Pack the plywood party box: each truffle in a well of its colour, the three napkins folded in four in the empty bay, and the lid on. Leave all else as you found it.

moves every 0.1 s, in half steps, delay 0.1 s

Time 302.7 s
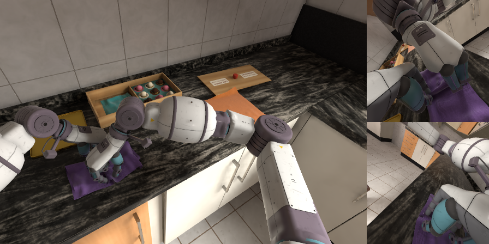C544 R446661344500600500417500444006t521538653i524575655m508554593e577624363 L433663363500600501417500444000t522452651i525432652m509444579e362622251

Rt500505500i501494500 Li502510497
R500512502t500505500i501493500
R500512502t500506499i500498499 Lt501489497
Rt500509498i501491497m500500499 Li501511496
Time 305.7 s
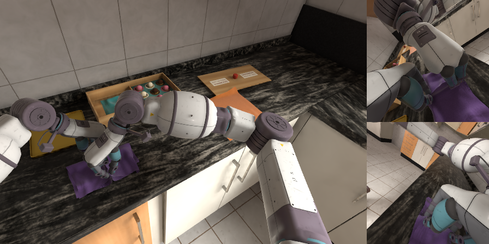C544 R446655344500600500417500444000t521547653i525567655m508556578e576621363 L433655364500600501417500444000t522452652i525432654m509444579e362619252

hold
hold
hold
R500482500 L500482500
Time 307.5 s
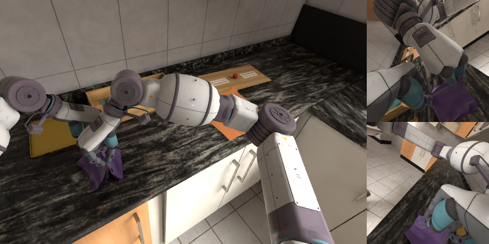C544 R447638344500600500417500444000t521547653i525567655m508556578e574612363 L434639363500600501417500444000t522452652i525432654m509444579e363611253

R498478500 L498478500
R498464500 L500464500
R500458500 L500458500
R500452502 L500452502
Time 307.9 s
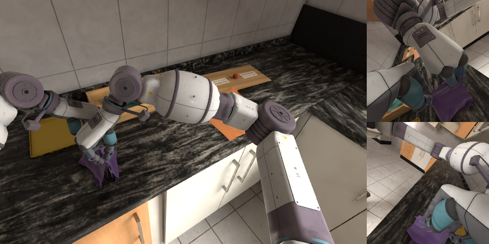C544 R446634344500600500417500444000t521547653i525567655m508556578e573610363 L433635364500600501417500444000t522452652i525432654m509444579e363609254

R498452502 L500452502e505472505
R498452502 L498452502e505470503
R500452500 L498452500e508470509
R498452500 L500452500
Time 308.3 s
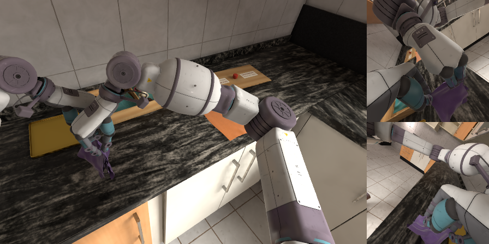C544 R446624344500600500417500444000t521547653i525567655m508556578e572605363 L433625364500600501417500444000t522452652i525432654m509444579e364604255

R498454502 L500454500
R498458502 L498460502
R500464502 L498464502
R500474500 L500472502
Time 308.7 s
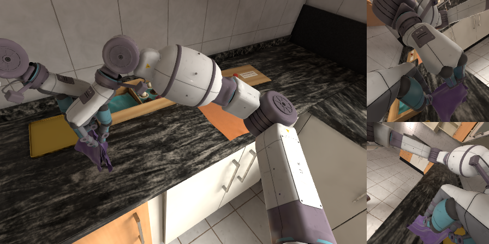C544 R446614345500600500417500444000t521547653i525567655m508556578e570600363 L433615364500600500417500444000t522452652i525432654m509444579e366599256

R500482500 L500480500
R500490500
hold
hold
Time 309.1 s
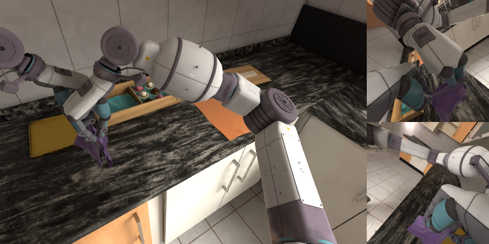C544 R446610345500600500417500444000t521547653i525567655m508556578e569598363 L433610364500600501417500444000t522452652i525432654m509444579e366597257

hold
L500500500
hold
hold
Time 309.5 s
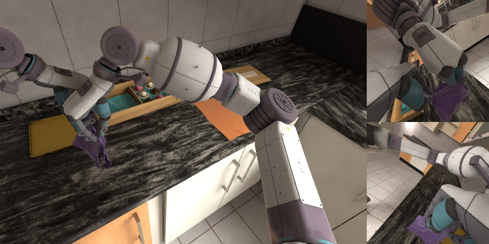C544 R446610345500600500417500444000t521547653i525567655m508556578e569598363 L433611364500600500417500444000t522452652i525432654m509444579e366597257

hold
hold
hold
hold
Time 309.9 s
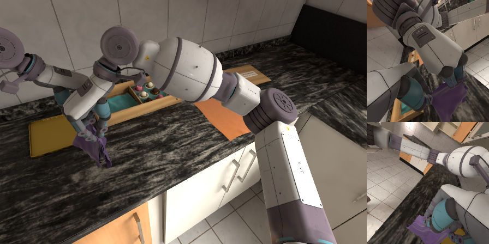C544 R446610345500600500417500444000t521547653i525567655m508556578e569598363 L433611364500600501417500444000t522452652i525432654m509444579e366597257

hold
B507497500
B521492500
B535486500
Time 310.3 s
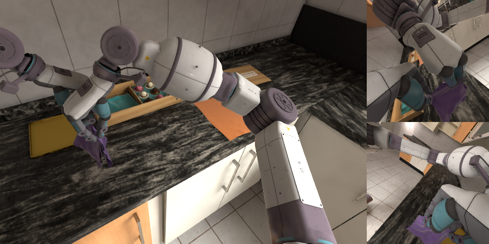C544 R446609345500600500417500444000t521547653i525567655m508556578e569598364 L433610364500600501417500444000t522452652i525432654m509444579e366597258

B546482500
B552479501
B551480501
B543483500
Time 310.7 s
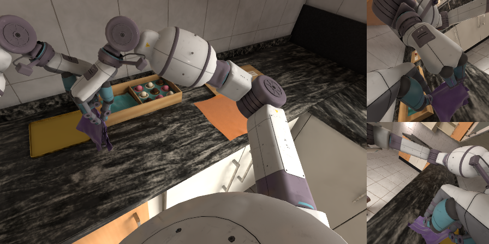C544 R443610365500600500417500444000t521547653i525567655m508556578e566598383 L430611385500600501417500444000t522452652i525432654m509444579e364597277

L500494492500500500500 B531488500
B516493500
hold
hold
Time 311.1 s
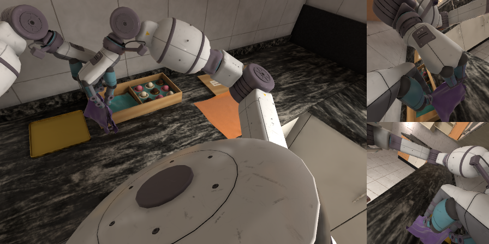C544 R441610381500600499418500443000t521547653i525567655m508556578e564598398 L428611401500600500417500444000t522452652i525432654m509444579e362597293

hold
L500500500
hold
hold
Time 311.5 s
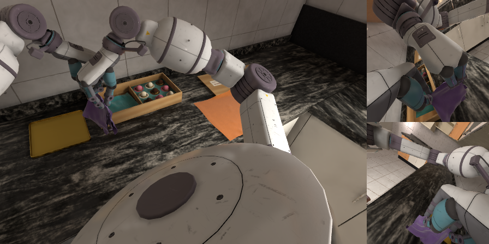C544 R442609379500600500418500443000t521547653i525567655m508556578e565598398 L429610398500600500417500444000t522452652i525432654m509444579e362597292

hold
hold
hold
hold
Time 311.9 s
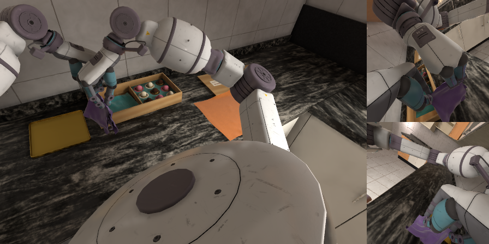C544 R442610380500600500417500444000t521547653i525567655m508556578e565598398 L429611399500600500417500444000t522452652i525432654m509444579e362597292

hold
hold
hold
hold
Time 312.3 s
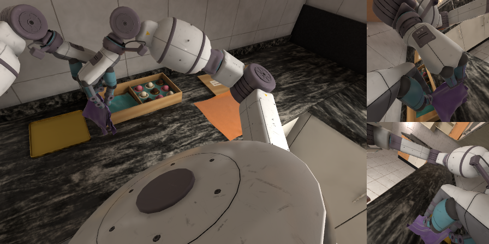C544 R442610380500600500417500444000t521547653i525567655m508556578e565598398 L429611399500600500417500444000t522452652i525432654m509444579e362597292

hold
R491500508 L491500508
R481502516 L481500516
R467502527 L467502527500502500500
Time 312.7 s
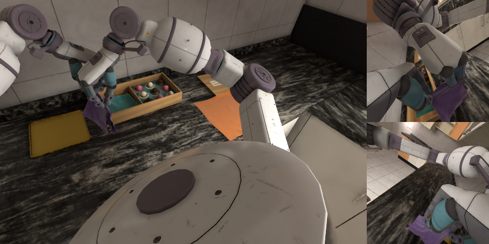C544 R441610380500600500417500444000t521547653i525567655m508556578e564598398 L428610400500600500417500444000t522452652i525432654m509444579e363597293

R458502535500502500500 L458504535
R454502538 L454504538
R456502535500502500500 L456500537e514492520
R456502535 L456500535500502502500e514492520
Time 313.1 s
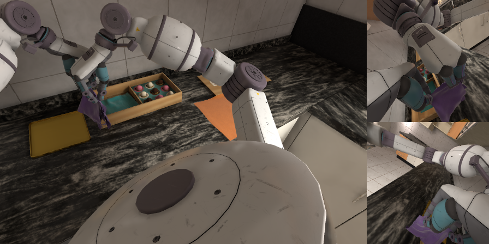C544 R433610387500600499417500444000t521547653i525567655m508556578e556598398 L420611406500600500417500445000t522452652i525432654m509444579e365598296

R456500535502502502500e456496496 L456500535e516494521
R456504537 L454506538e517500523
R456496537502502502500e458486494 L457496539502502500500e521490524
R461514538 L458512537
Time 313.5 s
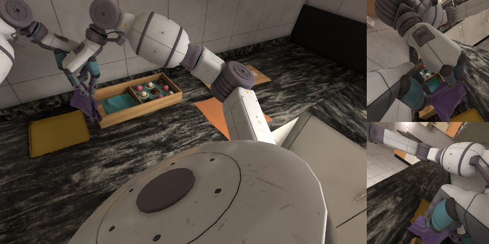C544 R423609395500600500416500445000t521547653i525567655m508556578e546597398 L411610415500600500416500445000t522452652i525432654m509444579e368596301

R459504541 L462504542
R463522540 L465520540
R466518544 L466516544
R469520541 L469518541
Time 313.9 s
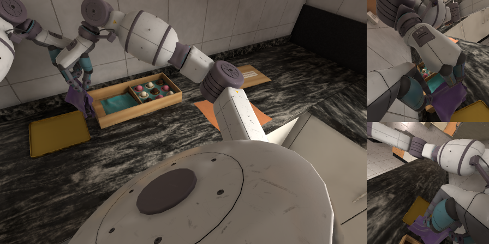C544 R415612403500600500416500446000t521547653i525567655m508556578e536597396 L402613423501600500416501446000t522452652i525432654m509444579e374597308

R474524534 L476524535
R486528521 L486530523
R496532511 L496532511
R503528505 L501528506e495506497
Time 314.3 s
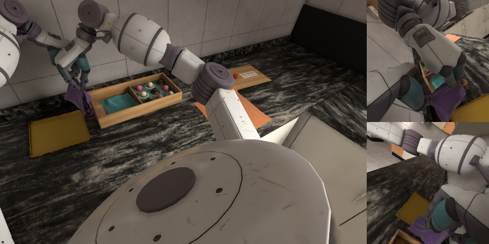C544 R410617410500600500416500446000t521547653i525567655m508556578e530598395 L397618430501600500416501446000t522452652i525432654m509444579e380597314

R504522501 L503522504e495504495
R502512500 Le497508496
L502502500
hold
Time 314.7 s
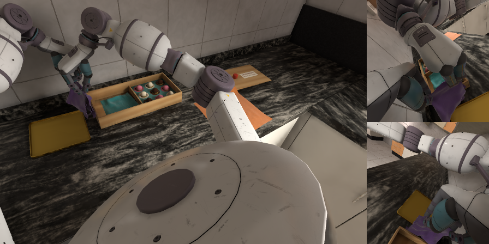C544 R410622411500600500416500446000t521547653i525567655m508556578e531601396 L397623431500600500416500446000t522452652i525432654m509444579e379599314

hold
L500500500
hold
hold
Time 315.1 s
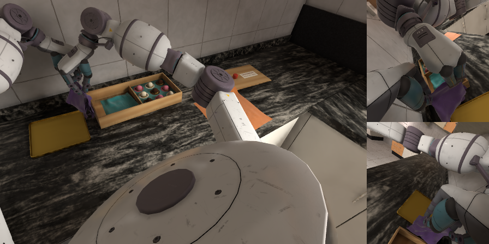C544 R410622411500600500416500446000t521547653i525567655m508556578e531601396 L397623431500600501416500446000t522452652i525432654m509444579e379600314

hold
hold
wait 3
R495500497 L493500497
R488498492 L488498492
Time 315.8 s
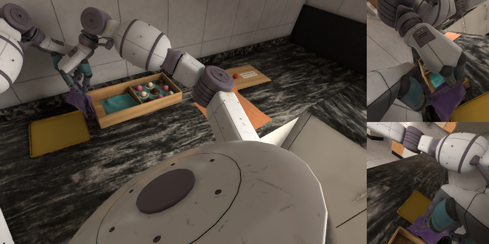C544 R410622411500600500416500446000t521547653i525567655m508556578e531601396 L397623431500600500416500446000t522452652i525432654m509444579e379600314

R479498486 L479498486
R474500483 L474500483
R481506487 L479506488
R493512495 L493512495
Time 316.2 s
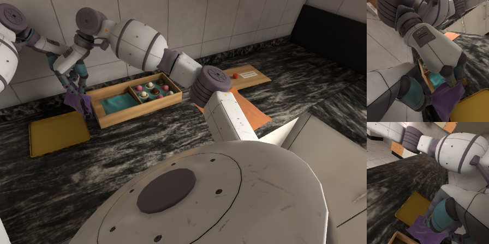C544 R406622409500600500416500446000t521547653i525567655m508556578e528601395 L393622428500600501416500446000t522452652i525432654m509444579e377600312

R507516507 L509514506
R519514515 L519514513
R526508517 L524510518e512498510
R528506517 L528504517e513492514
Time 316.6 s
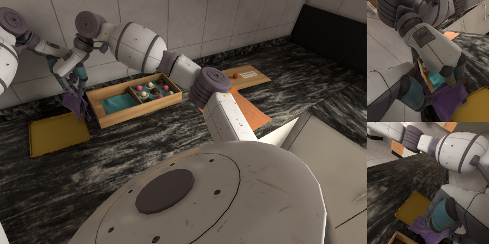C544 R407625409500600500416500446000t521547653i525567655m508556578e529602396 L394625429500600500416500446000t522452652i525432654m509444579e377602312

R527504515 L528502517
R528506517 L528506517
R526502519 L526504519
R528508517 L528508519
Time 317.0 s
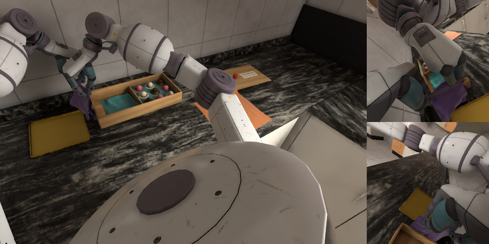C544 R413626413500600500416500446000t521547653i525567655m508556578e534604397 L400626433500600500416500446000t522452652i525432654m509444579e380601315

R528510517 L526510517
R526512517 L526512517
R525514515 L526512517
R526514517 L524514516
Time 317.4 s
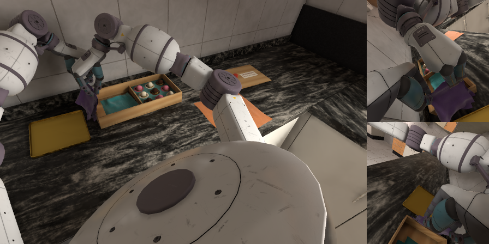C544 R419628417500600500416500446000t521547653i525567655m508556578e539605398 L406628437500600500416500446000t522452652i525432654m509444579e384602318

R524512516 L523512514
R518510511 L521510512
R514506507 L514506509
R509504506 L509506506
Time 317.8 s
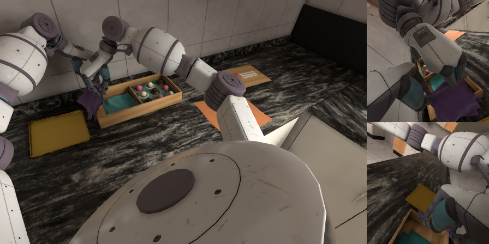C544 R424630420500600500416500446000t521547653i525567655m508556578e543607398 L411631440500600500416500446000t522452652i525432654m509444579e387603321

R505504503
hold
R500500500
hold
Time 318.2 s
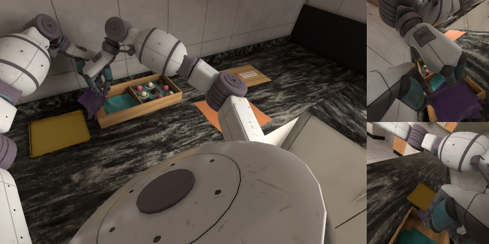C544 R425631421500600500416500446000t521547653i525567655m508556578e544608399 L412632440500600500416500446000t522452652i525432654m509444579e387604322

R500500500
R503504504 L505504503
R507510507 L509510506
R515518511 L515518511e507498505
R519522513 L517522515e512502510
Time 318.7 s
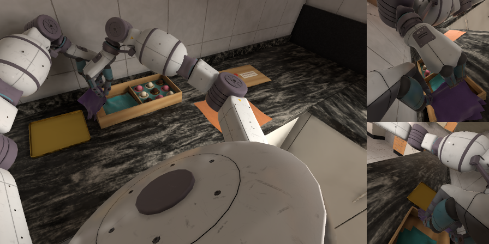C544 R426632421500600500416500446000t521547653i525567655m508556578e544608399 L413633441500600501416500446000t522452652i525432654m509444579e388604322

R521522514 L519522515
R521520514 L521522514
R521524514 L519524515
R519524513 L519522515
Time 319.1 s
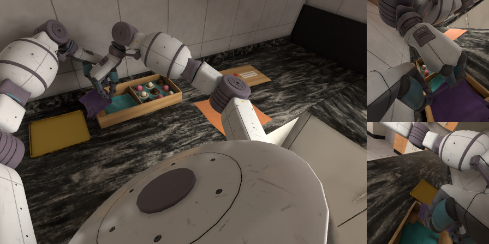C544 R430637424500600500416500446000t521547653i525567655m508556578e548611399 L417637444500600500416500446000t522452652i525432654m509444579e391606324

R519524515 L519522515
R521522514 L519522515
R521520514 L521524514
R521522514 L521522514
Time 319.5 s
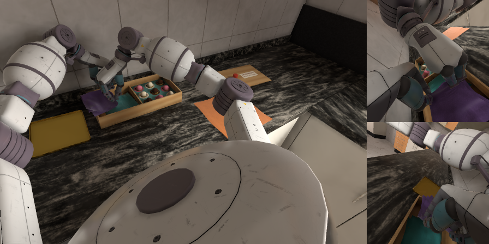C544 R434642427500600500416500446000t521547653i525567655m508556578e552613399 L421642447500600500416500446000t522452652i525432654m509444579e394608327

R519522515 L521522514
R521522514 L519522515
R521520514 L521522514
R521520514 L521520514
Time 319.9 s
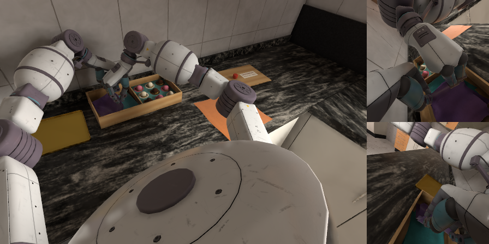C544 R439646430500600500416500446000t521547653i525567655m508556578e555616399 L426647450500600500416500446000t522452652i525432654m509444579e398610329

R523518514 L524518516
R524518516 L524516516e518496511
R521514514 L523512514e519500513
R519512513 L516510511e516504511
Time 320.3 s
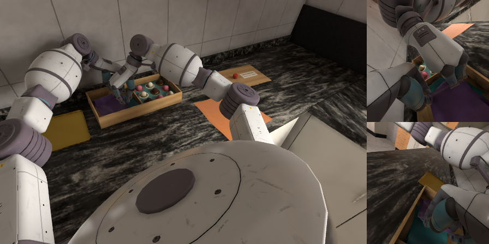C544 R443650433500600500416500446000t521547653i525567655m508556578e559618399 L431651453500600500416500446000t522452652i525432654m509444579e402611332

R514506507 L514510509e514502507
R509506506 L509506506
hold
hold
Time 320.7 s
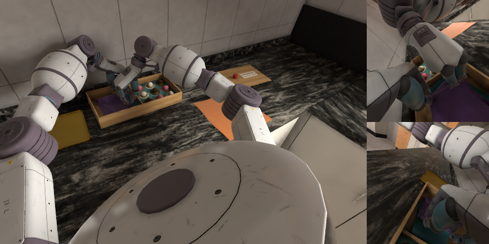C544 R447652436500600500416500446000t521547653i525567655m508556578e561619399 L434653455500600500416500446000t522452652i525432654m509444579e405612334

hold
hold
R504504501 L503504504
R507508503 L505508505
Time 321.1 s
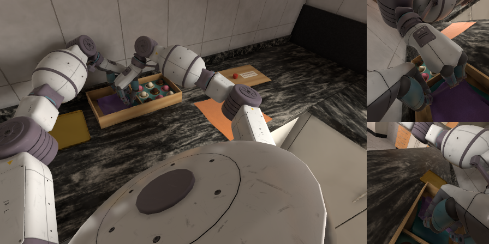C544 R447652436500600500416500446000t521547653i525567655m508556578e561619399 L434653455500600500416500446000t522452652i525432654m509444579e405612334

R507510505 L507510505
R507510505 L507510505
hold
hold
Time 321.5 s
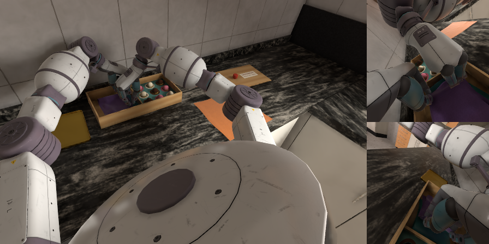C544 R448654437500600500416500446000t521547653i525567655m508556578e562620399 L435655456500600500416500446000t522452652i525432654m509444579e406612335

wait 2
Rt502516495i503483494
Rt502510497i502490496m500500502 Lt501492497i501507497m500500502
Rt501499499i500503499m500499509 Lt500503500i500497500m500501506
Rt501491500i499512500m500497511 Lt500510501i499489501m500503510
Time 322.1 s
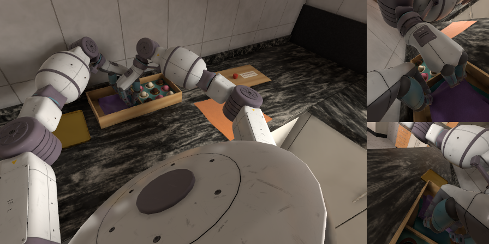C544 R448655437500600500416500446000t521547653i525566655m508556578e562620399 L435655456500600500416500446000t522452652i525432654m509444579e407613335

Rt501489501i498513500m500500508 Lt499512502i498488502m500501511
Rt500490501m500500503
Ri499504500m500500503 Lt500504500i499497500
Rt500499500m500500503 Lt500501500m499500502
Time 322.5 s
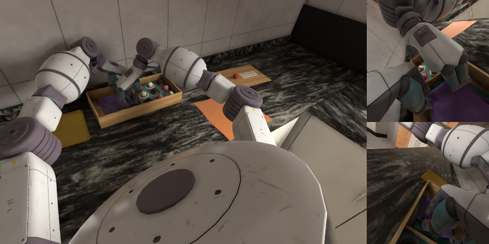C544 R448654436500600500416500446008t522538653i523579655m508554589e562620399 L435655456500600501416500446009t521463653i523421655m509446591e407613335

hold
Rm500501502
hold
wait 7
R500482500 L500482500
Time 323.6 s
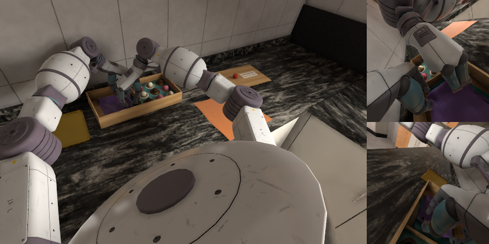C544 R448655437500600500416500446010t522537653i523580655m509555593e562620399 L435655456500600500416500446010t521464653i523421655m508446593e407613335

R498466500 L500466498
R498456498 L500456498
R497456496e494472501 L497458496
R498458498 L498458498
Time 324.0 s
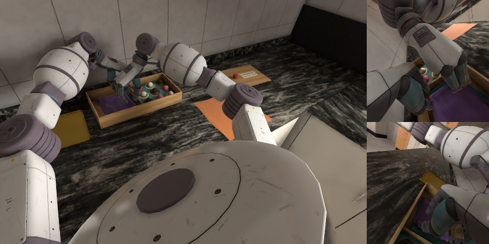C544 R448649437500600500416500446010t522537653i523580655m509555593e561618399 L435649456500600501416500446010t521464653i523421655m508446593e407610335

R498462500 L498460498
R500478500 L500476500
R500492500
hold
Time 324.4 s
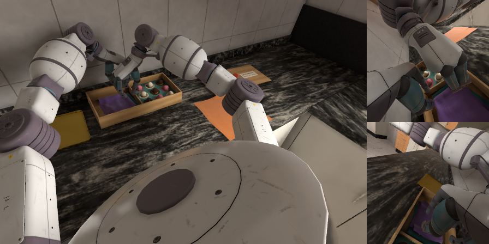C544 R448641436500600500416500446010t522537653i523580655m509555593e560613399 L435642456500600501416500446010t521464653i523421655m508446593e408606335

hold
R500488498t500497500i500503500 L499482494t500502500i499498500
R501474494t500494500i499506500 L501464485t500505500i499494500
R509466484t500492500i499507500 L504460458t500507500i499492500e442488467
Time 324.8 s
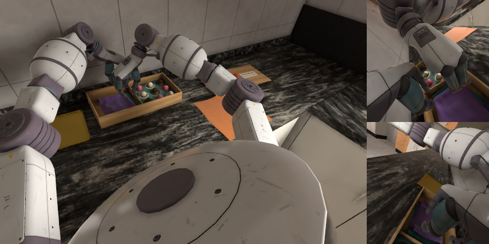C544 R448641436500600500416500446011t522536653i523580654m509555593e560613399 L435641456500600500416500446010t521464653i523421655m508446593e408605335

R517468474 L506472429e407500443
R527478464t500497500 L503484412e396508431
R533486459 L504490407
R538494456 L501500404
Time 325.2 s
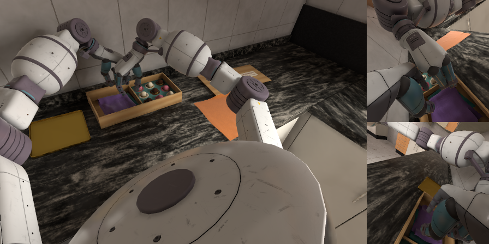C544 R451634431500600501416500446021t521529653i522587655m509555593e565610399 L436634443499600501416500446020t521470653i522413655m508446593e391604325

R538496456 L499506404
R534500455 L493510405e428514427
R529502451 L491512406e435510427
R525506450 L491514406e441512428
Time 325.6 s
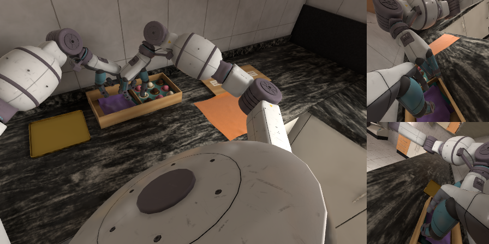C544 R459633421500600501416500446022t521529653i522587655m509555593e577611398 L435634423499600501416500446021t521471653i522413655m508446593e374607309

R520512449 L493516405498500498500e445514427
R518512449 L493514405
R520514447 L491514406
R520512447 L491512406
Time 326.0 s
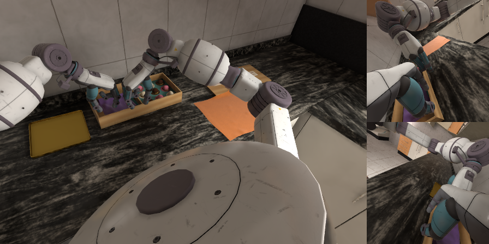C544 R464635410500600501416500446022t521529653i522587655m509555593e585613396 L434637403499600501416500446021t521471653i522413655m508446593e362610293

R520514447 L493512405e460508424
R518514447498498500500 L493514405e464502423
R518514447 L491514406498498498500
R520514447 L491514406
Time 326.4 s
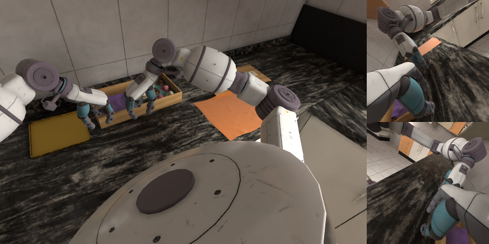C544 R468638399500600501416500445022t521529653i522587655m509555593e592615394 L432640383499600501416500446021t521471653i522413655m508446593e353612277

R518514447 L492512408
R517512454e525498491 L494510418
R515510460 L494510430
R513508471 L496508448e488498451
